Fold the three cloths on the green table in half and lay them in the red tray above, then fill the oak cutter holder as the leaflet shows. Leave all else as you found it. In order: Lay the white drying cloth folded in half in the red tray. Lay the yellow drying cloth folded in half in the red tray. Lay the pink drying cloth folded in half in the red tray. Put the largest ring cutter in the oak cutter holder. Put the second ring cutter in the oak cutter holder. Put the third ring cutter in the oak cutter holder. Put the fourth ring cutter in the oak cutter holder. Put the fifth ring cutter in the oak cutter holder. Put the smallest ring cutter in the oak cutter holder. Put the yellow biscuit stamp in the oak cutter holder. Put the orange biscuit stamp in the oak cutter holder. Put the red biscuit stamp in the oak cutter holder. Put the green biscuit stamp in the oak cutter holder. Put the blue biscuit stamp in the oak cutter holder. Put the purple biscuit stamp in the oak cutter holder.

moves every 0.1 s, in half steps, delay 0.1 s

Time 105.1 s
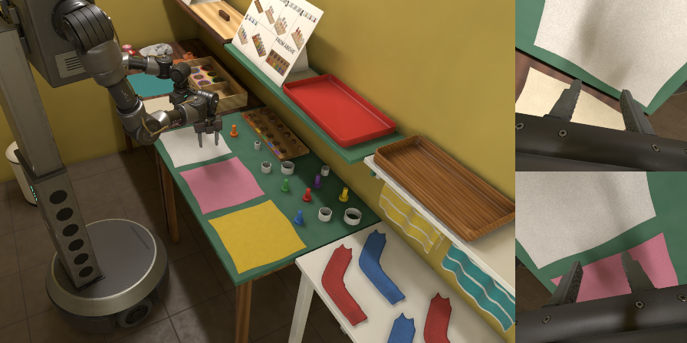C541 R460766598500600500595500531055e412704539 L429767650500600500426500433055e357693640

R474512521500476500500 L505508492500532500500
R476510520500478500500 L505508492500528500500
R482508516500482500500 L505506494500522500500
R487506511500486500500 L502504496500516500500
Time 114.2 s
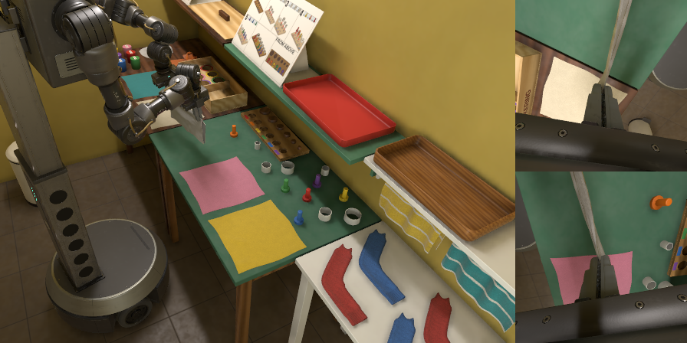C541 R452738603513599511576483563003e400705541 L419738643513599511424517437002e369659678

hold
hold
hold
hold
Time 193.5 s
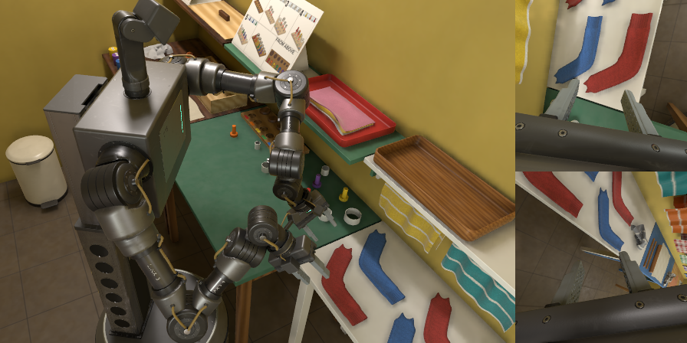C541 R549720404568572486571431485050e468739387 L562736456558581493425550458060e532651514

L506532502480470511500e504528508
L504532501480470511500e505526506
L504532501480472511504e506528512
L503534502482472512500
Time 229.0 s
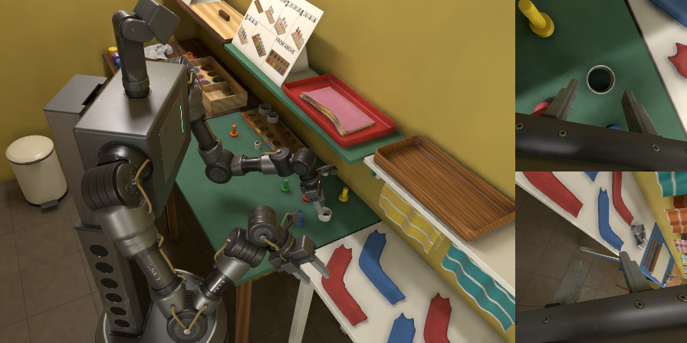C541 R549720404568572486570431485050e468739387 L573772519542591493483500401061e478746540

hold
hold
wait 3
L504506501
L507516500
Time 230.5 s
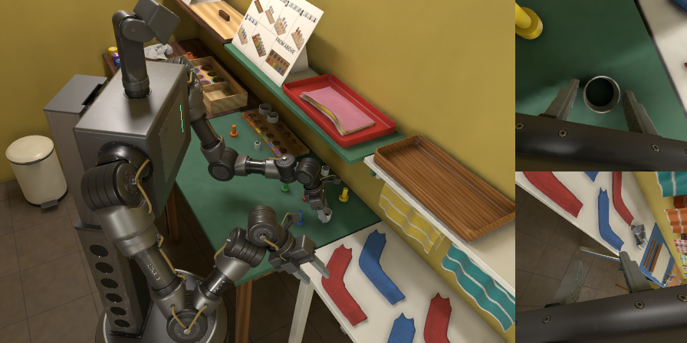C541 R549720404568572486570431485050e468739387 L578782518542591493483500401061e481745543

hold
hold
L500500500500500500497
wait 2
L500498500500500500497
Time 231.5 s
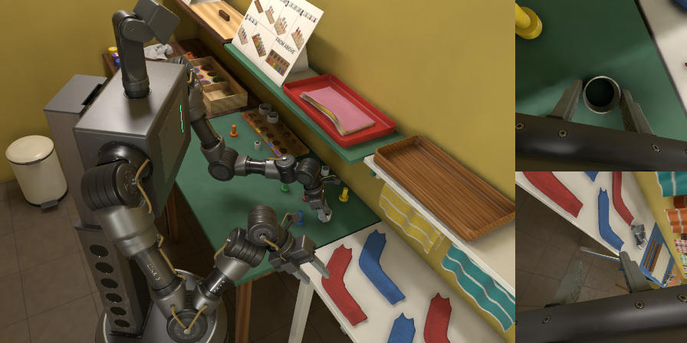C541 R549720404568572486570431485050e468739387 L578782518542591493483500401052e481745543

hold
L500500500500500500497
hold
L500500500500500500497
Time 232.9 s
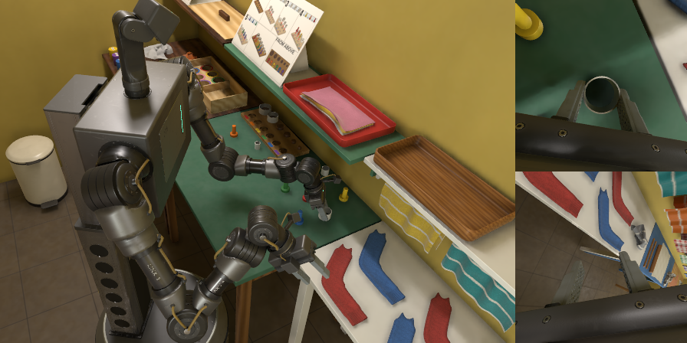C541 R549720404568572486571431485050e468739387 L577780518542591493483500401045e481745543

L489424526500494500500
L481436548500488500500
L473458569499482502500
L467480585500480500500
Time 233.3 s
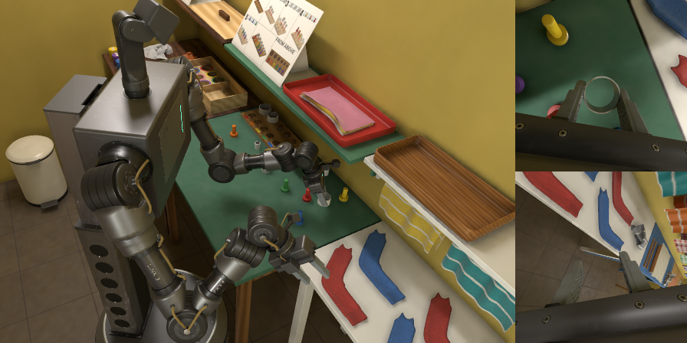C541 R549720404568572486570431485050e468739387 L574766527542591496491500400045e480745541

L464494589502478501500
L461500590502478501500
L461500590500480500500
L461500590500482500500
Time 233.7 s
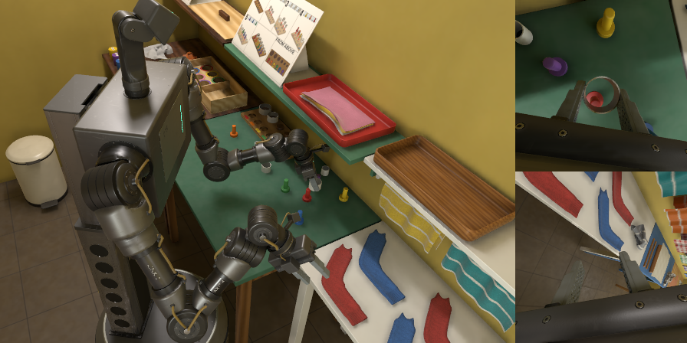C541 R549720404568572486570431485050e468739387 L567765543542591501504500400045e475747545

L462500588500482500500
L462500588502482501500
L464500589502482501500
L465500591502482501500
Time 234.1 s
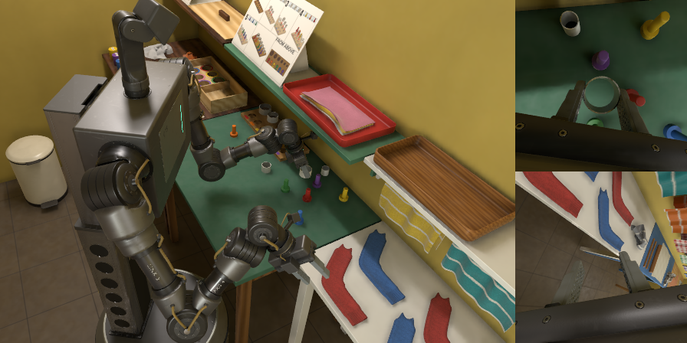C541 R549720404568572486570431485050e468739387 L559765564541591507518500402045e468749547

L465500591500484500500
L465500591500484500500
L465502591500484500500
L466502589502486501500
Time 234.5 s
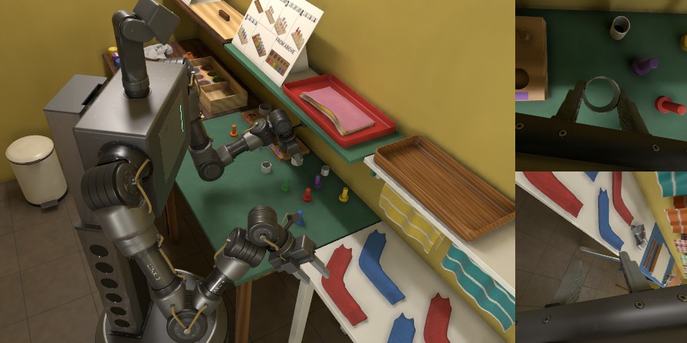C541 R549720404568572486570431485050e468739387 L553765580541591511527499404045e466750547

L467502592503486500500
L467502592501486498500
L470504591500486500500
L472504591502486501500
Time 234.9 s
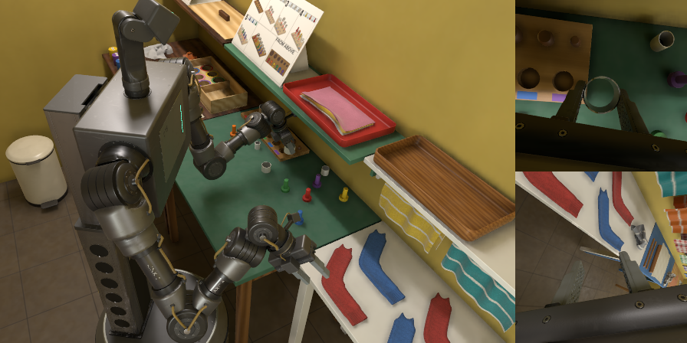C541 R549720404568572486570431485050e468739387 L546766598540590515536499407045e467749549

L474504592502488501500
L476502593500488500500
L477504594500488500500
L482504595502488501500
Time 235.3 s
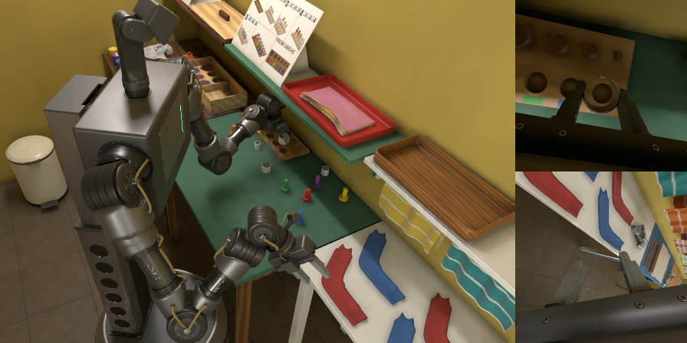C541 R549720404568572486570431485050e468739387 L542767617538591518544499410045e472748553

L484506594502488501500
L487506594500488500500
L490506593500488500500
L494506589500490500500
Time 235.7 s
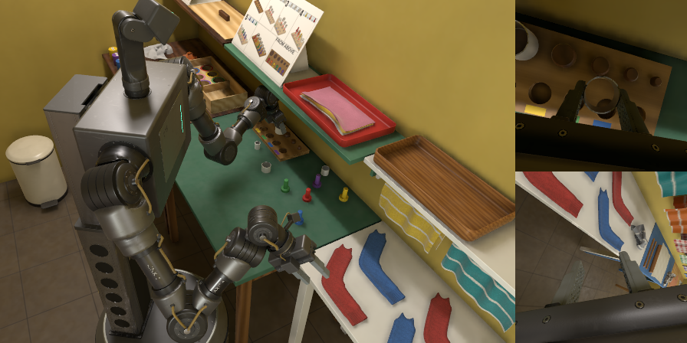C541 R549720404568572486570431485050e468739387 L539768639536591521552499415045e478744566

L495506583503492500500
L496506564503494500500
L498504545500494500500
L500500524500496500500
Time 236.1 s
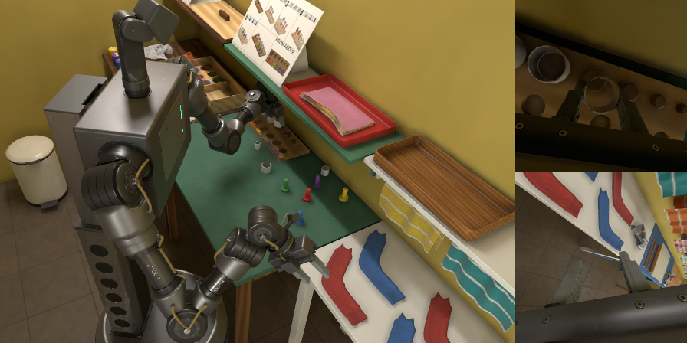C541 R549720404568572486570431485050e468739387 L538770651535591523556500417045e480741574

hold
hold
hold
hold
L503508502
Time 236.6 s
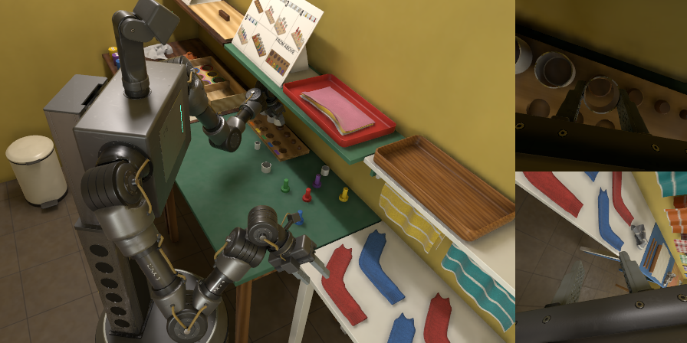C541 R549720404568572486570431485050e468739387 L538770653535591524557500418045e480740576

L508516506
L510518507
L510518507
L506516502
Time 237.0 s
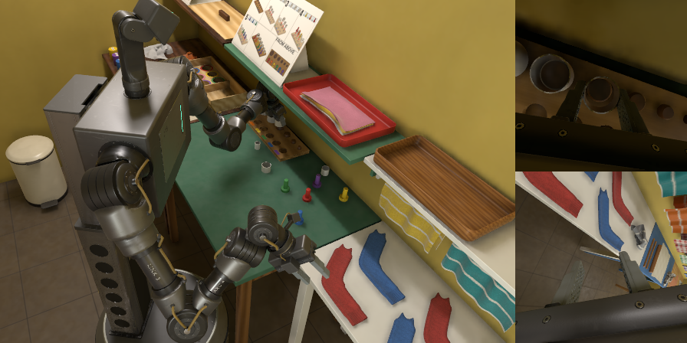C541 R549720404568572486570431485050e468739387 L540773654535591524557500418045e480739577

L502514501
L500512500
L500512500
L500512500
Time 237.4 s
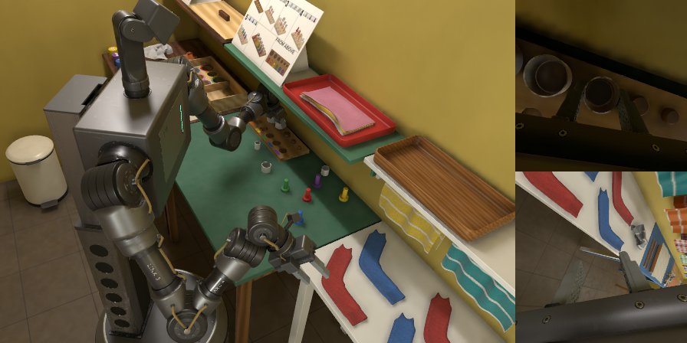C541 R549720404568572486570431485050e468739387 L541776655535591524557500418045e480739577

L500512500
L500508500
L500506500
hold
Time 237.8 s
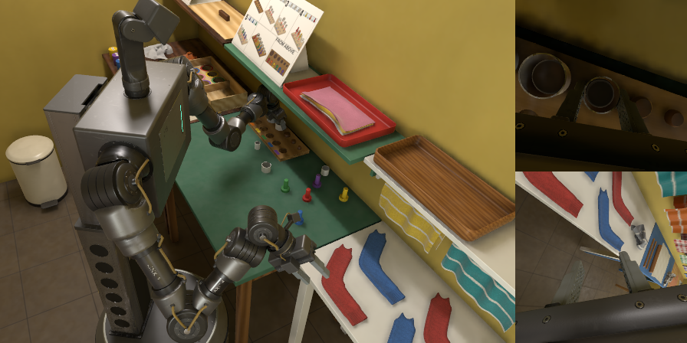C541 R549720404568572486570431485050e468739387 L541777655535591524557500418045e480739577

hold
hold
L500504500500500500509
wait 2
L500500500
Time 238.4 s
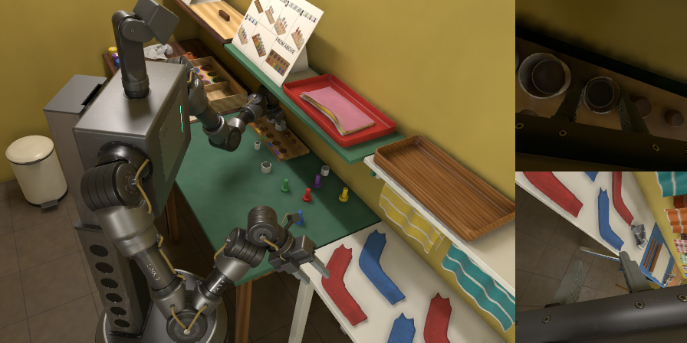C541 R549720404568572486570431485050e468739387 L541778655535591524557500418053e480739577

hold
hold
hold
hold
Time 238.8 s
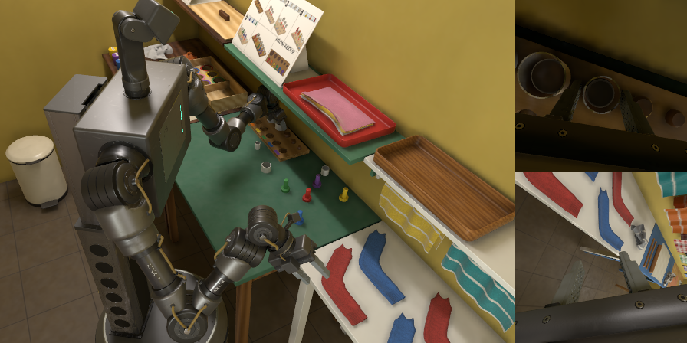C541 R549720404568572486570431485050e468739387 L541778655535591524557500418054e480739577

L498480499
L495460494
L484452474500502500500
L473458449
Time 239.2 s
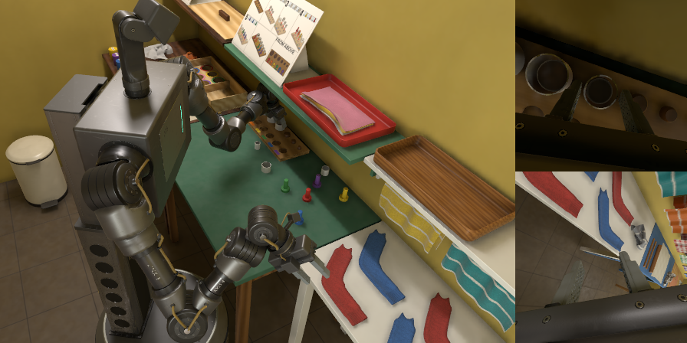C541 R549720404568572486570431485050e468739387 L540773654535591524557500418054e480739577

L469472429500504500500
L471486416500506500500
L474496408499506502500
L477498408499506502500
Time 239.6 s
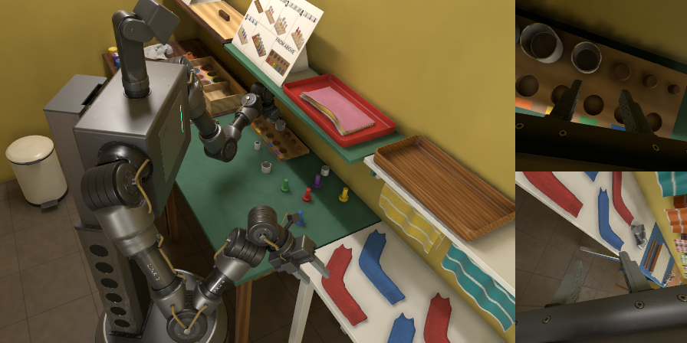C541 R549720404568572486570431485050e468739387 L534768639536590523554500416054e476744566

L477498408499506502500
L477500408498506499500e472518426
L477502408498506499500e470514425
L477504408500506500500e460512428
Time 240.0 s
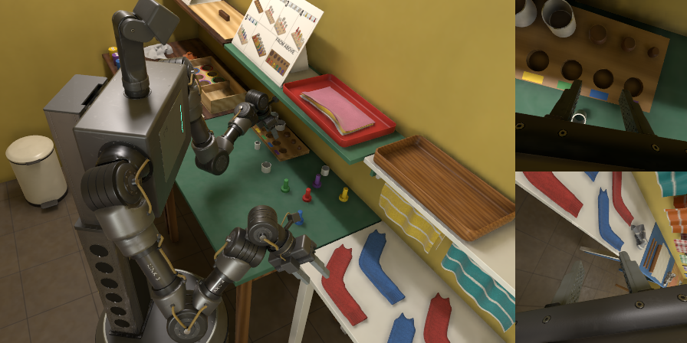C541 R549720404568572486571431485050e468739387 L529767621537590522551500414054e469749553

L477506408500506500500e450512435
L479508409500506500500e447510440
L480510407499506502500e442506444
L482510408499506502500e437502450
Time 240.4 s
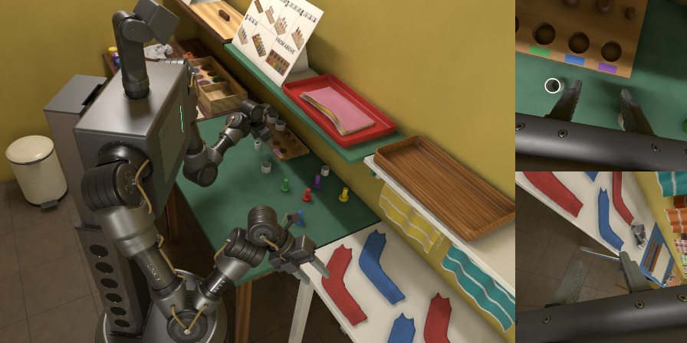C541 R549720404568572486570431485050e468739387 L524769600537591520547501412054e456751537

L483512414498506499500e431502463
L484512422498506499500e423502484
L490512439
L494510457500504500500
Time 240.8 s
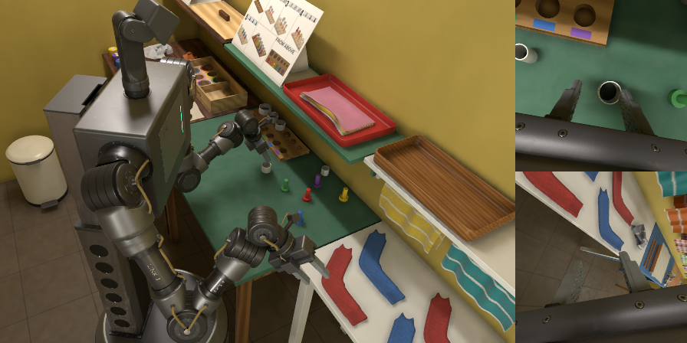C541 R549720404568572486570431485050e468739387 L521771586538591519544500410054e445752533

L497506476
hold
hold
hold
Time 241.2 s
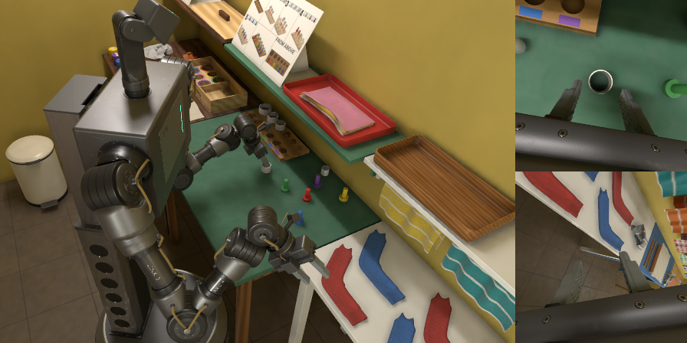C541 R549720404568572486570431485050e468739387 L520772581538591518543500410054e438752534

hold
L502508501
L505516503
L508526506
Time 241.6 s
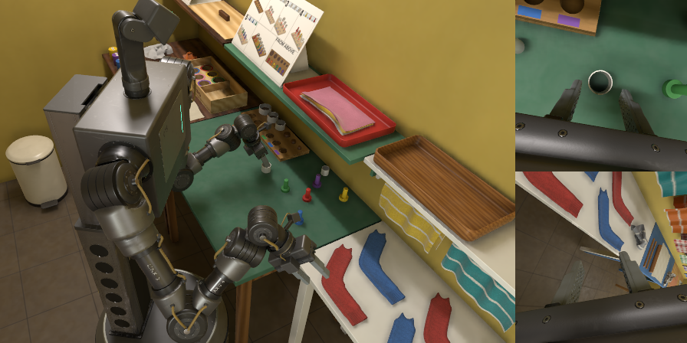C541 R549720404568572486570431485050e468739387 L520773582538591518543500410054e438752534

L510532507
L511536508
L511534508
L509528504
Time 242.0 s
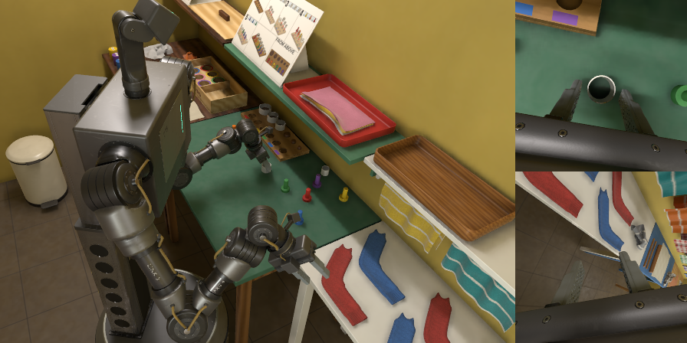C541 R549720404568572486570431485050e468739387 L522779583538591518543500410054e437752537

L506518502
hold
L502502501
hold
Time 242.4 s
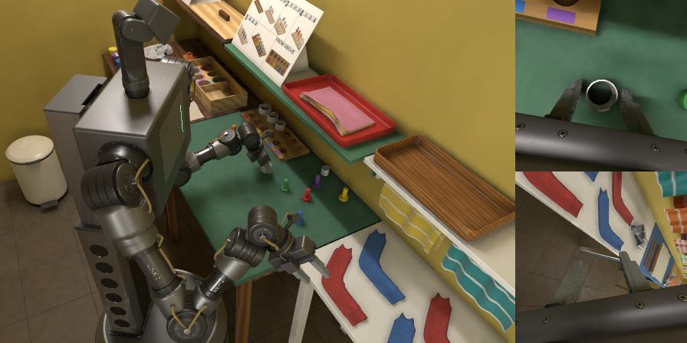C541 R549720404568572486570431485050e468739387 L523782584538591518543500410054e436752540

L500500500
hold
L498500499500500500497
hold
L500500500
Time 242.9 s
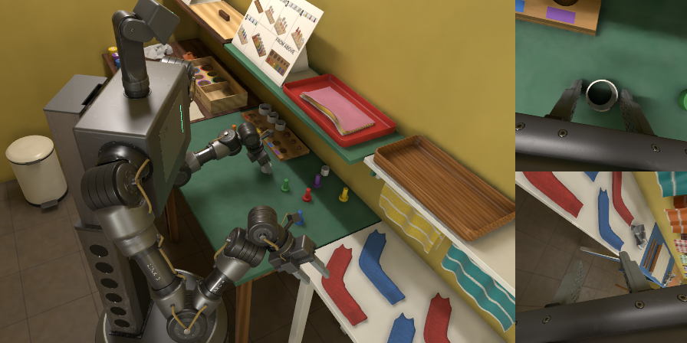C541 R549720404568572486570431485050e468739387 L523782583538591518543500410051e436752540

L502500501500500500497
hold
L500500500500500500497
hold
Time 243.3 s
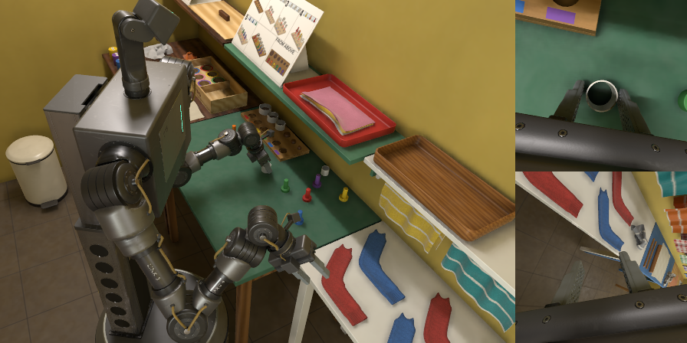C541 R549720404568572486570431485050e468739387 L524782584538591518543500410045e436752540

L498498499500500500497
hold
L500500500500500500497
hold
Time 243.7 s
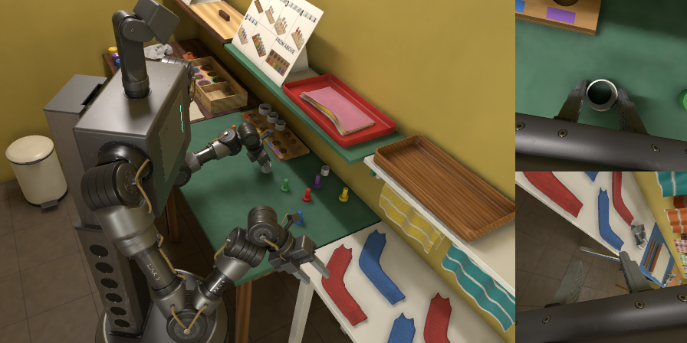C541 R549720404568572486570431485050e468739387 L523782583538591518543500410039e436752540

L500500500500500500497
L500500500
L500500500500500500497
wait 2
L500482503
L504462508500500500497
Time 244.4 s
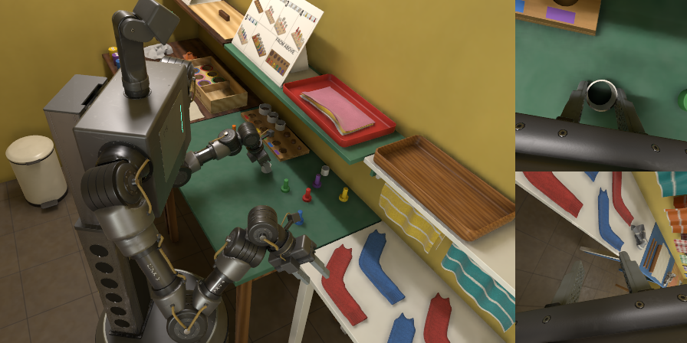C541 R549720404568572486570431485050e468739387 L523782584538591518543500410038e436752540

L514448522500498500500
L520448541
L528458561500496500500
L531472571500494500500
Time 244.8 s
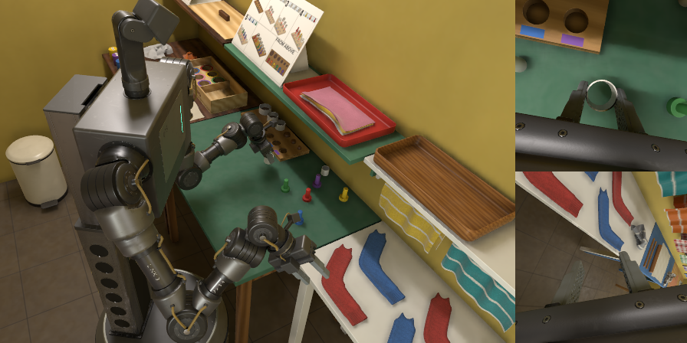C541 R549720404568572486570431485050e468739387 L527772591538591519544500410038e450752538

L530484578500494500500
L528490578500494500500
L528492581500492500500
L525492582502492501500
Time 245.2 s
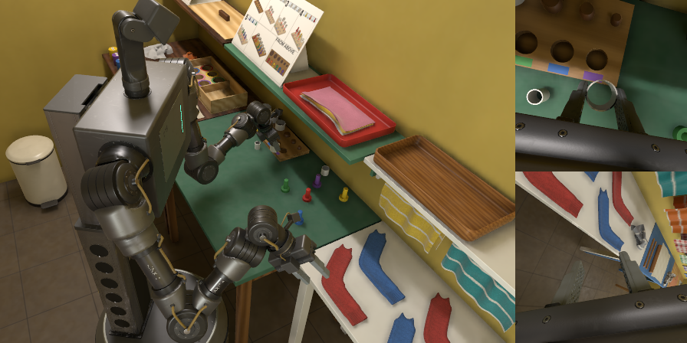C541 R549720404568572486570431485050e468739387 L534769607537591520548500412038e462751546

L524494583502492501500
L524498583500494500500
L527500580501494498500
L530500578501494498500
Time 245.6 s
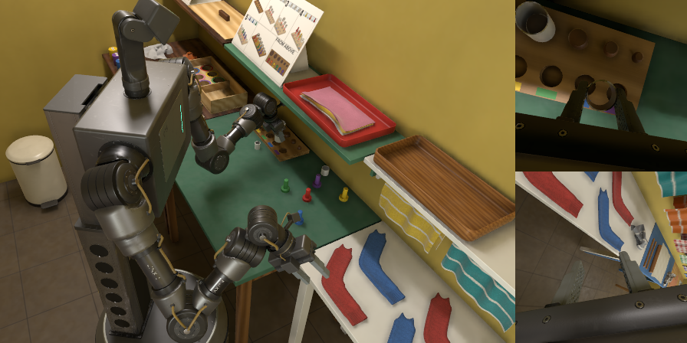C541 R549720404568572486570431485050e468739387 L538769621536591521552500414038e469748555

L530502572
L527504568500496500500
L522504552500496500500
L516502536
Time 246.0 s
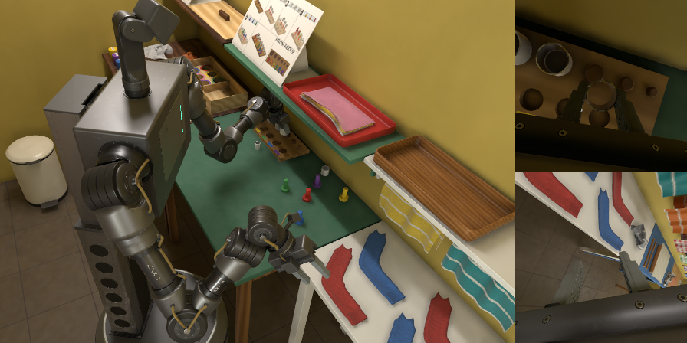C541 R549720404568572486570431485050e468739387 L544769636535591523554500416038e476744566

L509500519
hold
hold
hold
L503508502
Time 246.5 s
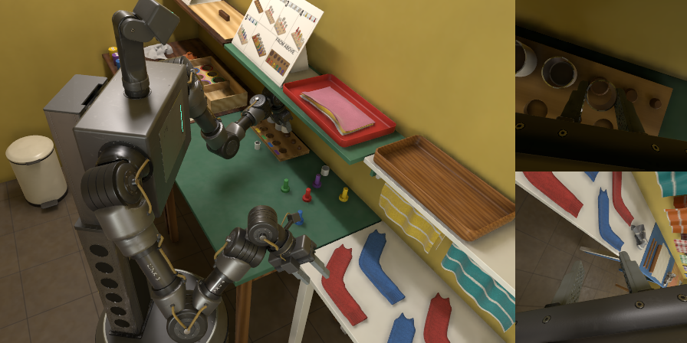C541 R549720404568572486570431485050e468739387 L546770639535591523555500416038e478742570

L508514506
L511518508
L510516507
L507514505
